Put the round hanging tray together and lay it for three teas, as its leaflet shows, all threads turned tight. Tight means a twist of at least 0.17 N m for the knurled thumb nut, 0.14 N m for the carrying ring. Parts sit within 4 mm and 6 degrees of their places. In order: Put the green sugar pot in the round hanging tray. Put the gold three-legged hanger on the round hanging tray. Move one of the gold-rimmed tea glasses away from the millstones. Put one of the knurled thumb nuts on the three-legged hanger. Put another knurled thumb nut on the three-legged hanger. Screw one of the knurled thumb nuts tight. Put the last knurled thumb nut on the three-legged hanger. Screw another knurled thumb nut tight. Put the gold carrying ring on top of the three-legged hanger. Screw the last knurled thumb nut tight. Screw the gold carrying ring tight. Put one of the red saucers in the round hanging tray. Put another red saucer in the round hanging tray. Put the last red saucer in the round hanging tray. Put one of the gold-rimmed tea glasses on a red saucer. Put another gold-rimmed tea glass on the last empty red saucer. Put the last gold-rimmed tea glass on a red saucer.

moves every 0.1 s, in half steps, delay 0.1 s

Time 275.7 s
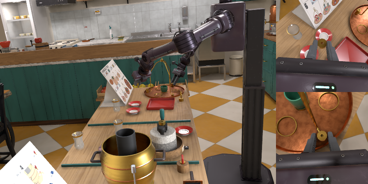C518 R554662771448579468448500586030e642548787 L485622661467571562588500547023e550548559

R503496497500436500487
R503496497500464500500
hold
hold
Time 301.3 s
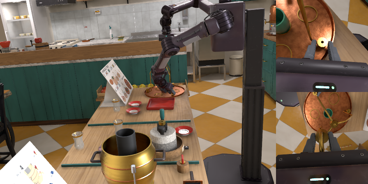C518 R545589746499600500401499513032e611503777 L548662715550570550571500429030e540561625

L503494500501448501500e489514424
L501494499501426501500
L501494499500410500500
L500496497500402500500
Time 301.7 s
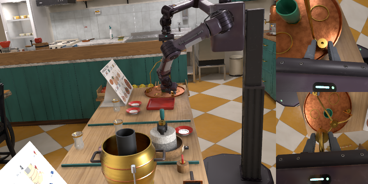C518 R545589746499600500401499513032e611503777 L548661715524571567594500466030e539564611

L499498499501402501500
L500498500501402501500
L500500500500404500500
L501500499500418500500
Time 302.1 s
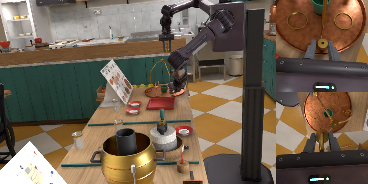C518 R545589746499600500401499513032e611503777 L547661715473571565592500539030e546577600

L503500497501436501487
L503500497501464501500
hold
hold
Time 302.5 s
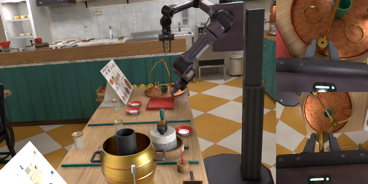C518 R545589746499600500401499513032e611503777 L547661715450571550570499571030e554586607

hold
L500498497
L500498497499504501500
L500498500499524501500
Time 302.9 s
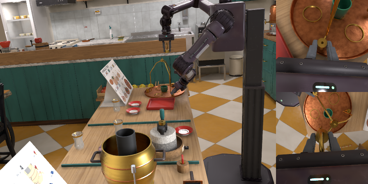C518 R545589746499600500401499513032e611503777 L547661715450571550571500571024e554586607

L500498500500550500490
L500498500501574501500
L500498500501590501500
L503498500500596500500
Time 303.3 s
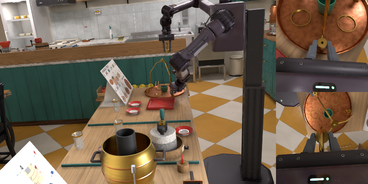C518 R545589746499600500401499513032e611503777 L547661715476570567594500534024e549580601

L504500498499598501500
L504500498499598501500
L503500497499594501500
L503500497499580501500
